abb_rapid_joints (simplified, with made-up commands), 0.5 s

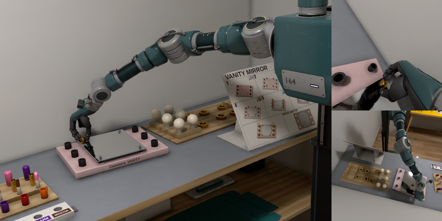R joints 60 78 -95 45 82 -30 46, 413 -775 56, 0 0 -100, 46 -89 0, 29, tips 15 24 124, 24 67 125, 6 68 125, -10 41 65, -22 39 57. Torso joints 749. Base. Camera 1014 718 677, -53 -79 -32, -82 57 -7
MoveAbsJ [59.7,77.9,-95.3,45.0,82.0,-29.9,46.1], v10, fine, tool0;
g_MoveTo 28.5;
Set_thumb [15.4,24.4,124.5];
Set_index [23.9,67.5,125.3];
Set_middle [6.2,68.4,125.1];
Set_ring [-9.9,40.8,64.7];
Set_little [-21.7,39.1,57.1];
Set_torso [748.5];
Set_base [0.0,0.0,0.0];

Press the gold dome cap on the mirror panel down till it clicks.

MoveAbsJ [61.8,79.2,-94.0,46.2,80.7,-32.5,45.1], v40, fine, tool0;
g_MoveTo 26.7;
Set_thumb [15.3,26.0,124.4];
Set_index [23.9,67.6,125.3];
Set_middle [6.2,67.4,125.1];
Set_ring [-10.0,40.7,65.5];
Set_little [-20.7,39.1,59.1];
Set_base [0.1,0.0,0.0];
